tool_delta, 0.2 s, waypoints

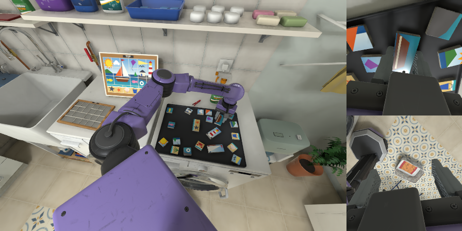R 519 147 -373, 0 100 0, 64 0 -77, 94. L 283 589 431, 0 100 0, 85 0 -53, 37. Base. Head 50 52. Camera 611, 0 79 61, 100 0 0

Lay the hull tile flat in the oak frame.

R500500500 L500500491500500500463 B500500500 E499500
